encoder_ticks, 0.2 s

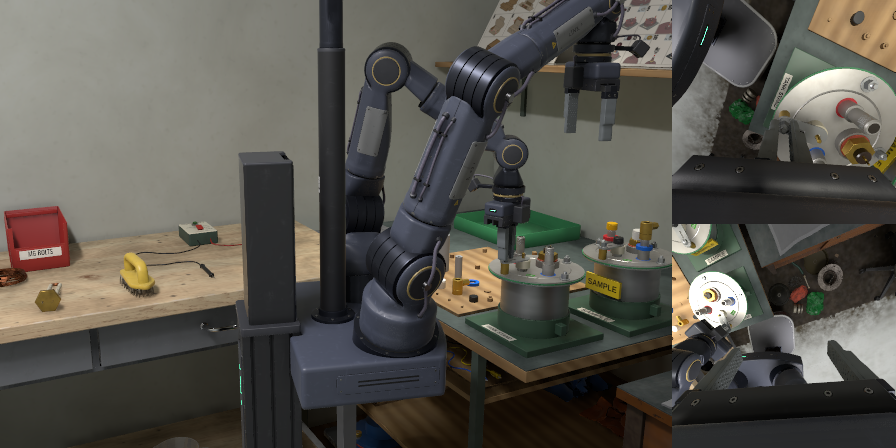R joints -18 17 16 59 -23 114 25, 413 -163 495, 0 0 -100, 0 -100 0, 110. L joints -72 34 -52 111 9 55 140, 368 52 202, 1 -1 -100, 84 54 0, 12. Torso joints 566. Base. Camera -293 -1360 655, 19 95 -25, 98 -20 -1
1845,2241,2227,2718,1782,3349,2338,110,1229,2432,1454,3309,2155,2674,3639,12,566,0,0,2048

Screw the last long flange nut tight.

1845,2242,2227,2718,1782,3349,2338,110,1269,2407,1513,3310,2111,2670,3471,0,566,0,0,2048
